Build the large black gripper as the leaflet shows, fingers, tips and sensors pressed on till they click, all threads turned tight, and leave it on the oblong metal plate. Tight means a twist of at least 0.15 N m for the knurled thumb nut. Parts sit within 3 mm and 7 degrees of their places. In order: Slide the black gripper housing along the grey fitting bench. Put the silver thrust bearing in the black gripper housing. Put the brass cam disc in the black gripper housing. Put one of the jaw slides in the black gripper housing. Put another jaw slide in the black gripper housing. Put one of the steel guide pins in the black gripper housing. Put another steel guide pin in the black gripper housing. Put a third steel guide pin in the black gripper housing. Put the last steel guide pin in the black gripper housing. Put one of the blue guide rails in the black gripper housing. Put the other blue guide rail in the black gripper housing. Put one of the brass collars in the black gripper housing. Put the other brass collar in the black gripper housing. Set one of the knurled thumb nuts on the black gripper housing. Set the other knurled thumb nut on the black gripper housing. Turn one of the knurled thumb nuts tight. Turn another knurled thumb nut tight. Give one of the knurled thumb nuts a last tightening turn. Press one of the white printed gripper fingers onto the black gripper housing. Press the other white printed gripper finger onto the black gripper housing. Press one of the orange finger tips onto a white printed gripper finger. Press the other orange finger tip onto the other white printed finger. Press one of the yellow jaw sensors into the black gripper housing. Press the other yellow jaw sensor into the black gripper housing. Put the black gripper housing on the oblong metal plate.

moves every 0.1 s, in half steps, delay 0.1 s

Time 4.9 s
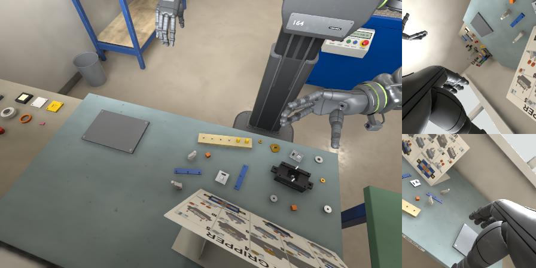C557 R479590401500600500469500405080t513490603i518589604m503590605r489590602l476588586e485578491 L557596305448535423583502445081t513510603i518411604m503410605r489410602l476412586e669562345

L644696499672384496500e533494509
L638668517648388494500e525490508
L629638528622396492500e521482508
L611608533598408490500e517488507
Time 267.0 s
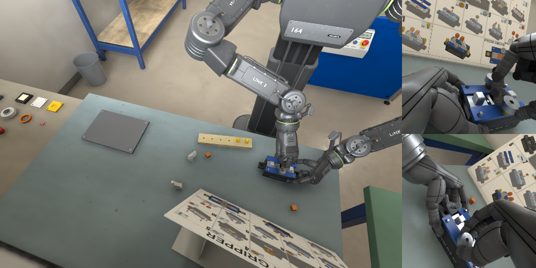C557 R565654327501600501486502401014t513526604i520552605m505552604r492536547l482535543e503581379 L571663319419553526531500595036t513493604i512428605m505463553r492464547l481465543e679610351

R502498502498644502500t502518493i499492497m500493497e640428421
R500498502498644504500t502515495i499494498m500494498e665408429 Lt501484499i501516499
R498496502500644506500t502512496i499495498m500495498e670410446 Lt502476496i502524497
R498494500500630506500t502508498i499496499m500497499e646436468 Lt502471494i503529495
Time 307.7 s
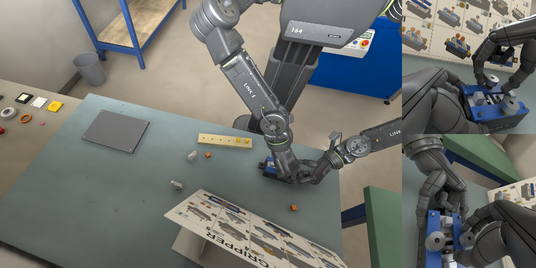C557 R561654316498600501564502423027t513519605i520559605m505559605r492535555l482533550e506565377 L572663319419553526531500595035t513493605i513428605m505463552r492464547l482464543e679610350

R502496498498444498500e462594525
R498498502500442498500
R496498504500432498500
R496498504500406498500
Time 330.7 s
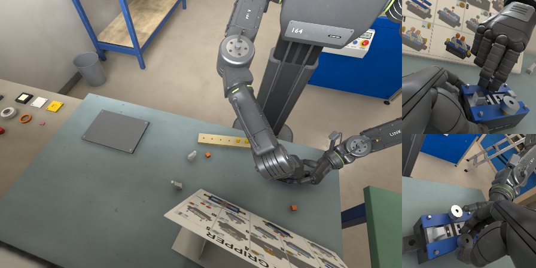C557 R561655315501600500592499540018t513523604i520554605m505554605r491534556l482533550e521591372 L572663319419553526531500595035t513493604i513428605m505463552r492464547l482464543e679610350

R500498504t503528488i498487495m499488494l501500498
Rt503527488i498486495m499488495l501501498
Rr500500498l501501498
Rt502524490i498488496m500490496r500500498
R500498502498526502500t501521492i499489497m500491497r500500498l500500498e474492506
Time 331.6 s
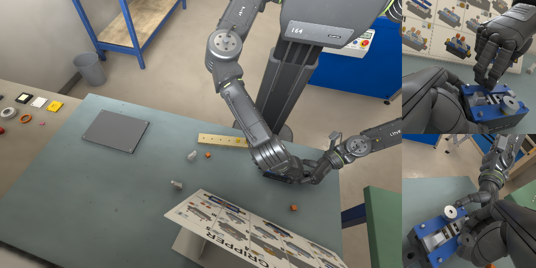C557 R561655315498600500600502495014t511525604i520552605m505553605r492534550l482534544e508588377 L572662319419553526531500595035t512493604i512428605m505463552r492464547l482464543e679610350

R500498502498616498500t502504499i499498499m500499499l500501499e450424522
R500498502498606496500t502502499i499498499
R500498502498590496500t503504499r500501501l500500501
R500498506498574496500t504507498i499495499m500498500e536400477
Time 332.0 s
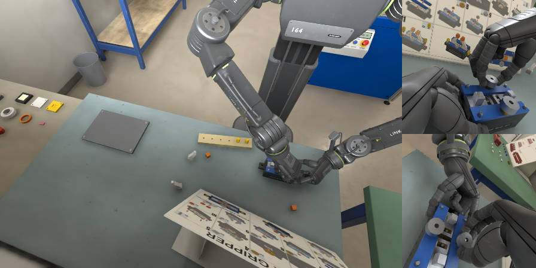C557 R561655315498600500577502436016t510524604i520553605m505553604r492535548l482535544e503573379 L572663318419553526531500595035t512493604i512428605m505463552r492464547l482464543e679610351

R501498508500562498500t505514496i499492498m500496499e521448488
R500496506500556498500t505521492i498488496m500492497r500501499e492508505
R500496502498540498500t504514496i499492497m500494498l500501499
Rt506514496m500493498r500501498
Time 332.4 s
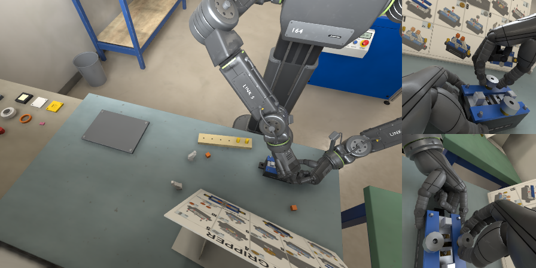C557 R561655316499600501553501415014t510526603i520552605m505553605r492536549l482535544e504569378 L572663319419553526531500595035t513493604i513428605m505463552r492464547l482464543e679610350

hold
Rt507515495
Rt506513496i498493498m500495498
Rt506511497i498495498m500497498
Rt503505499i499497499m500499499
Rt499500500i501500500m499500500
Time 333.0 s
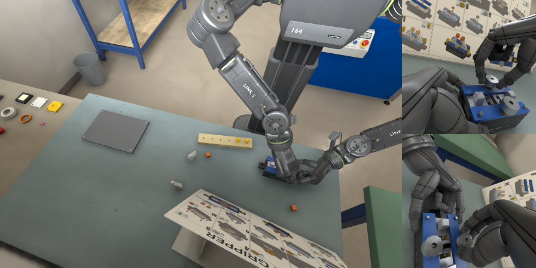C557 R561655315499600500550500413015t511525604i520553605m506553604r492536547l481535543e504570379 L572663319419553526531500595035t512493604i513428605m505463552r492464547l482464543e679610350

Rt500499500i501501500m500501500
Rt500499500i500502500m500502500
Rt501498500i500502500m500502500
Rt501497500i500503500m500503500
Rt502495500i500505500m500506500r500500502l500500501
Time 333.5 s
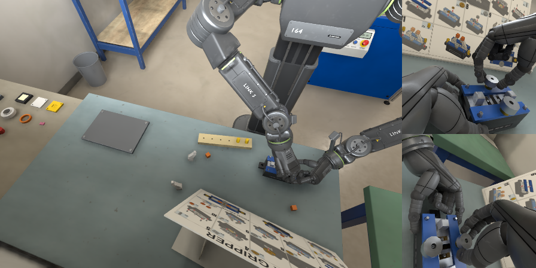C557 R561654315499600500550500413021t510521604i521555605m505555605r492536547l481535543e504570379 L572663319419553526531500595035t512493604i513428605m505463552r492464547l482464543e679610350

Ri499505500r500498505l501498503
Rt501498500r500499503l500499503
Rt501500500r500498504l501498504
R498492504r500498503l500499503
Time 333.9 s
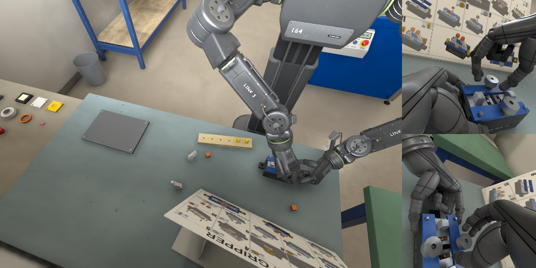C557 R561654315499600500550500413030t512518604i520560605m505560605r492535551l482534547e504570379 L572663319419553526531500595035t512493604i513428605m505463552r492464547l482464543e679610350

R498478504
R498468504r500500502l500500501
R500466502l500500501
R500472502
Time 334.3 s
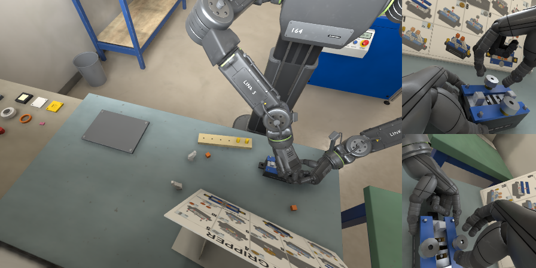C557 R561650315499600500550500413029t512518604i520560605m505561605r492533555l482533549e503567379 L572663319419553526531500595035t512493604i513428605m505463552r492464547l482464543e679610350

hold
Rr500500501l501500501
hold
hold
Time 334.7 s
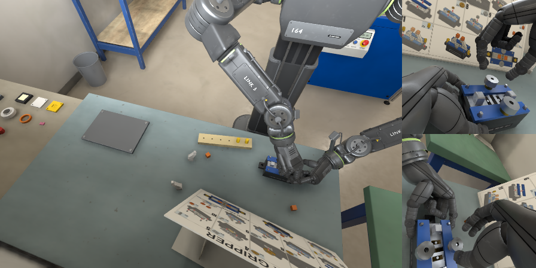C557 R561649315499600500550500413029t512518604i520560605m505561605r492533556l482533550e503565380 L572663319419553526531500595035t512493604i513428605m505463552r492464547l482464543e679610350

Ri500501500m500500501
Rt500496501i499505501m500496498
Rt500487502i497515502m499484488
Rt500478500i496523500m499479473
Rt500476498i495522498m500482463
Ri495514497m501491474
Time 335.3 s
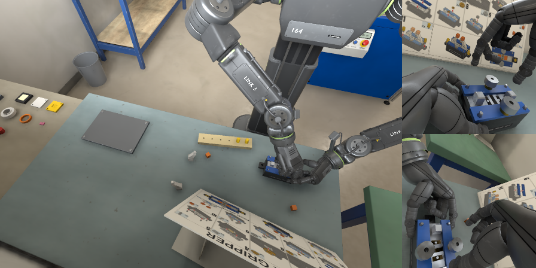C557 R561649315499600500550500413050t512498605i516583606m504539578r492533556l482533550e503565379 L572663319419553526531500595035t512493604i513428605m505463552r492464547l482464543e679610350

Rm501497487
Rm500499495
Rm500500496
R500498502502502498500t501507501i500497501
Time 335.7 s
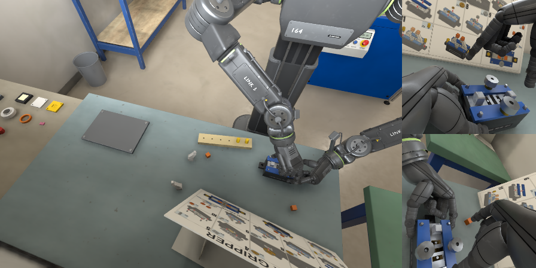C557 R561649315499600500550500413060t512490603i513589604m505536564r492533556l482533550e503565379 L572663319419553526531500595035t512493604i513428605m505463552r492464547l482464543e679610350

R498498502505512490500t501512501i500492501
R496500502509522481500t500515501i500489501
R494500502512530475500t500512500i500488500
R492500503512532471500t500511500i500488500
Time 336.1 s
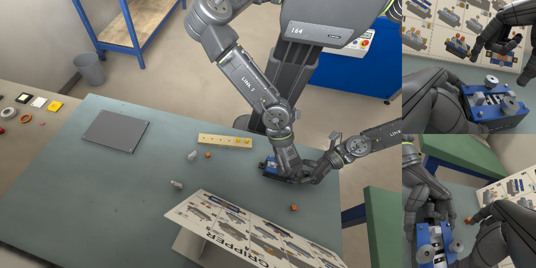C557 R561649315508600504541500409039t513505605i513577605m505536562r492533556l482533550e501567381 L572663319419553526531500595035t512493604i513428605m505463552r492464547l482464543e679610350

R494502504510534471500t500512500i500487500
R494502502508534471500t500506500i500488500
R494502504508534469500t500503500i500495500
R494502504506534469500t500501500i500496500
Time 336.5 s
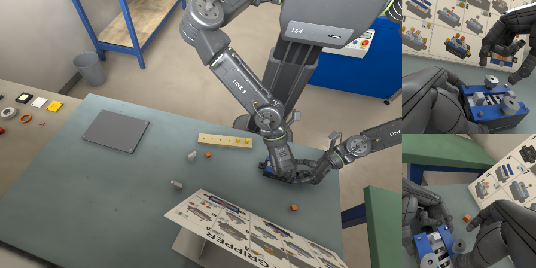C557 R561649316526596506522501402023t513514605i513563605m505536562r492533556l482533550e497573384 L572663319419553526531500595035t512493604i513428605m505463552r492464547l482464543e679610350

R494502504504534470500t500503500
R496502504502532470500t500504499i500494499r500500499
R494502504499532468500t501516496i502483496m500500498r500500498l500500498
R496502506499534468500t500501500i500501500m500501500r500501500l499500500
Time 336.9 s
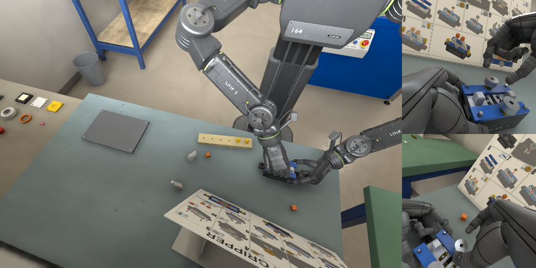C557 R561649316544590502503500400013t513520604i513556604m505536562r492533555l482533550e492581389 L572663319419553526531500595035t512493604i513428605m505463552r492464547l482464543e679610350

R496504506497534468500m500500501r500500501l500500501
R496504504496534470500l500500501
R496504504494534470500
R496504506493534468500
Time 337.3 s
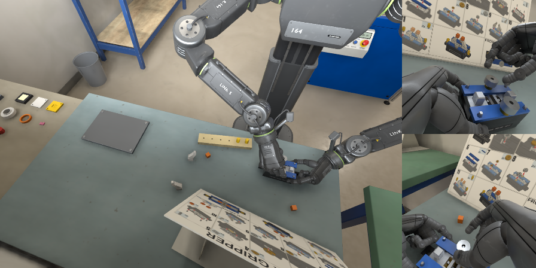C557 R561649316558581490483500401018t513518604i513561605m505536563r492534556l482533550e489592396 L572663319419553526531500595035t512493604i513428605m505463552r492464547l482464543e679610350

R496504506491534469500t500499500
R496502506492530473500e501566542
R498502504492522481500
hold
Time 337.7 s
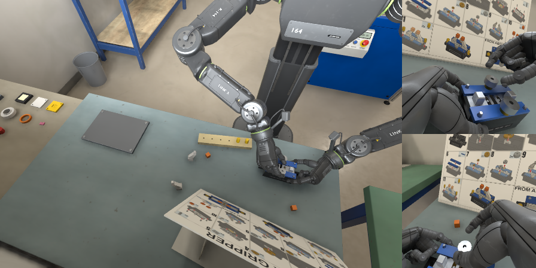C557 R560650316567570476466501406019t513517604i513562605m505536563r492533556l482533550e489603403 L572663319419553526531500595035t512493604i513428605m505463552r492464547l482464543e679610350

R500500502
hold
hold
R500508504500490500500
R500516504500480500500
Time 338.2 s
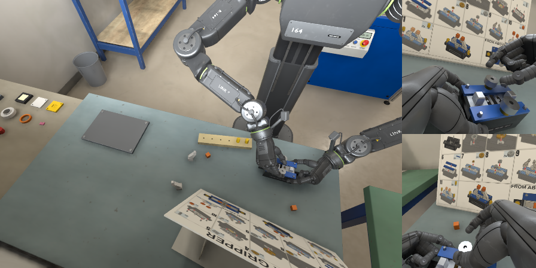C557 R560650316568568474464501407019t513517604i513562605m505536563r492533556l482533550e489605404 L572663319419553526531500595035t512493604i513428605m505463552r492464547l482464543e679610350

R500522502500474500500
R500524500500474500500t500502500i500498500
R498518500498482500500t500505500i500496500m500500499r500500499
R498510502t501516497i501486497m500500498r500500498l500500498
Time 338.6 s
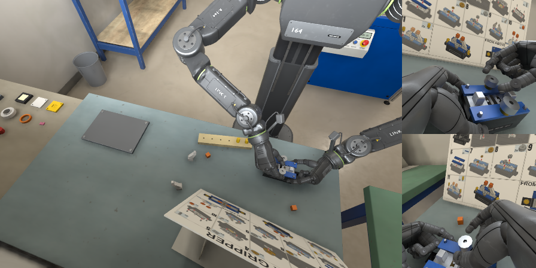C557 R561654316571568484478501403018t513518604i513561605m505536563r492533556l482533550e489601401 L572663319419553526531500595035t512493604i513428605m505463552r492464547l482464543e679610350

R500504502500496500500t500502500i500499500m500501500r499500500l501500500
Rt500497500m500500501l500500501
Rt499493501i499504501r500500501l500500501
Rt500500501i500499501
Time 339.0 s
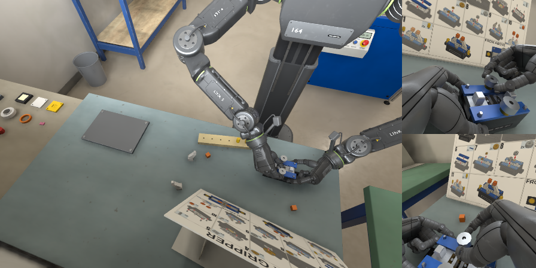C557 R561655316572568486480500402013t513522604i513559605m505536562r491533556l482533550e489600400 L572663319419553526531500595035t512493604i513428605m505463552r492464547l482464543e679610350

Rt500504500i500496500
Rt500506500i500494500
Rt500506500i500494500
Rt500504499i500495499
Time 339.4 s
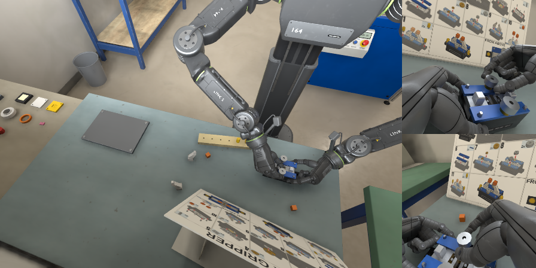C557 R561655316572568486480500402009t513524605i513556606m505536563r492533556l482533550e489600400 L572663319419553526531500595035t512493604i513428605m505463552r492464547l482464543e679610350

R500498504t502518494i503481493m500500498r500501498l500500498
R500498504500502500500t504530485i506469484m500500497r500500497l501500498
R502498506500514500500t504531484i506468483
R503498508500530500500t504533482i507466481m500500497r500500498l501500498e510554527
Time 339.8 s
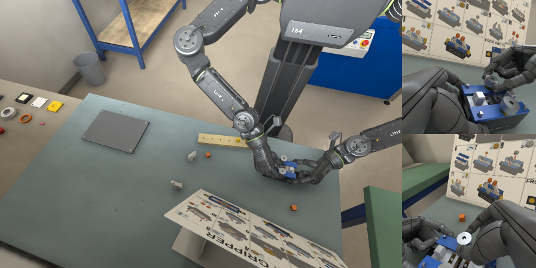C557 R561655316571569485478501402005t513527604i513554605m505536560r492534553l482533548e489601401 L572663319419553527531500595035t512493604i513428605m505463552r492464547l482464543e679610350

R501498508500542500500t505534481i507465479m500500497r500500498e517568535
R501498508498548500500r500500498l500500498e522568530
R501498508498548500500t506532483i506466481m500500497r500500498l500500498e528564524
R502498506498550500500t506530484i506467482r500500498e533560515
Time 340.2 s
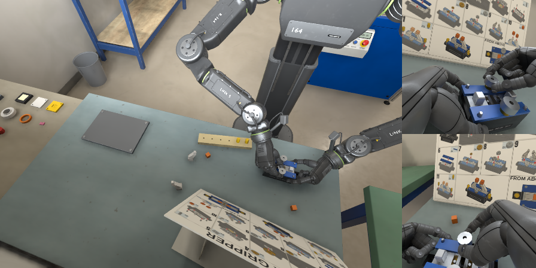C557 R561655317565569468455501411005t511528603i514555605m505536557r492534551l482533546e492612406 L572663319419553527531500595035t512493604i513428605m505463552r492464547l482464543e679610350

R502498506498550500500t506528485i505468483m500500497r500500498l500500498
R502498506498550500500t506527487i505470485r500500498
R502498506498548500500m500501498r500501498l500501498
R502498506498546500500t507527487
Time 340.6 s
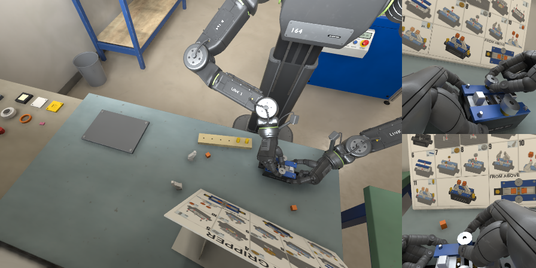C557 R561655317554569451432500427005t510528603i513555605m505537554r492534549l482533544e498621407 L572663319419553527531500595035t512493604i513428605m505463552r492464547l482464543e679610350

R502498506498534500500i505471485m500501499
Rr499501499l500501499
hold
R500498502500502500500t508528487i505469484
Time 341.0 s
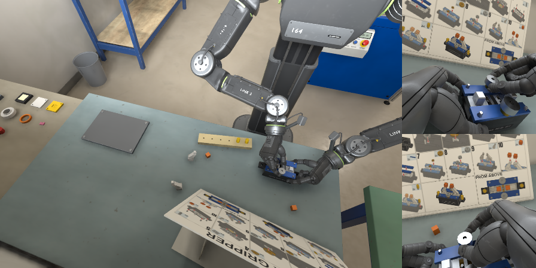C557 R561655317546568443422500437006t511528603i514555605m505538553r491535547l482535543e503625407 L572663319420553527531500595035t512493604i513428605m505463552r492464547l482464543e679610350

hold
Rt508529486i505468483r500501500
hold
Rt504515495i502483494
Rt500499500i499500500r500499500
Ri500501500
Rt500499500i500501500
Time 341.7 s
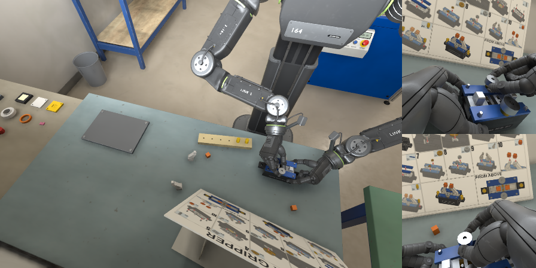C557 R561655317546569444422500437008t510526603i513556606m505538553r491535547l482535543e503625407 L572663319420553527531500595035t512493604i513428605m505463552r492464547l482464543e679610350

Rt501499500i501501500
Rt500498500i500502500
Rt501496500i500504500
Ri500502500
Rt501496500i500500499m500499503r500500502l500500501
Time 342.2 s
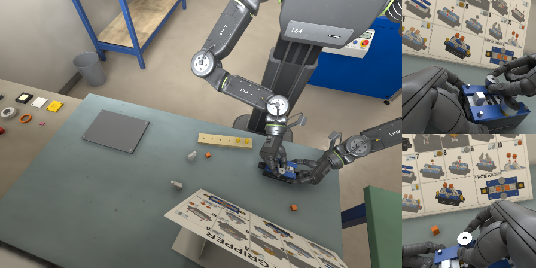C557 R561655317546568443422500437013t510523603i514560606m505538553r491535547l482535543e503625407 L572663319420553527531500595035t512493604i513428605m505463552r492464547l482464543e679610350

Rt501498501i499499500m500499506r500499503l500499504
Ri499499500m500499506r500499506l500499503
Rt501499501m500500505l501499505
Rm500500504
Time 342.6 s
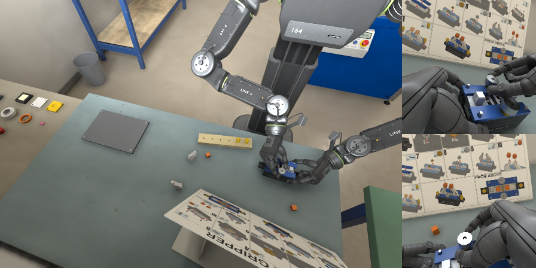C557 R561655317546568443422500437015t511520604i513559606m505536559r492534552l482534546e503625407 L572663319420553527531500595035t512493604i513428605m505463552r492464547l482464543e679610350

Rm500500502r500500502l501499503
Rt501500500m500500502r500500502
Rl500500501
R498498502500498500500l500500501
R498498502500484500500e480482502 Lt502485499
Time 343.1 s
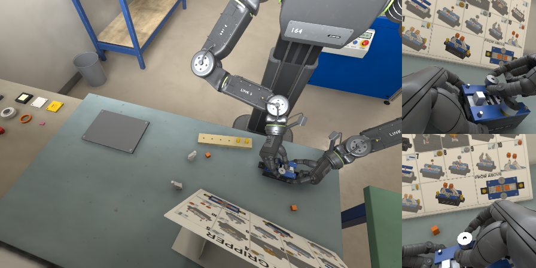C557 R561655317546569443422500437015t513520605i513559606m505536562r492534555l482533550e503625407 L572663319420553527531500595035t512493604i513428605m505463552r492464547l482464543e679610350

R496498500500470500500
R494498500500458500500
R494500498500452500500
R496498498500450500500
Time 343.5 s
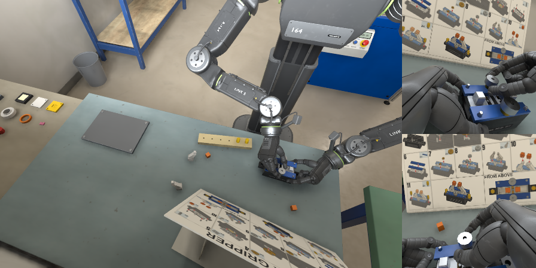C557 R561655317556569454437500422015t513520605i513559606m505536562r492534555l482533550e497619408 L572663319420553527531500595035t513493604i513428605m505463552r492464547l482464543e679610350

R496498498500450498500e461446491
R496498498500450498500
R496498498500450498500
R496496498500450500500
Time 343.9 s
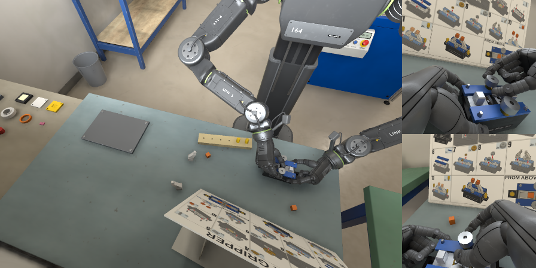C557 R561655317568568473462500408015t513520605i513559606m505536562r492534555l482533550e491610406 L572663319420553527531500595035t513493604i513428605m505463552r492464547l482464543e679610350

R496496498500450500500
R498496496500450500500
R496496496500454500500
R490494495500470500500
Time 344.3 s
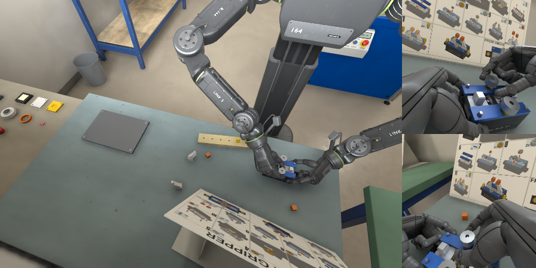C557 R562655317573568493490500400015t513520605i513559606m505536562r492534555l482533550e489594396 L572663319420553527531500595035t513493604i513428605m505463552r492464547l482464543e679610350

hold
R494496500500494502500
Rt500503500i500496500
Rt500505500i500494500
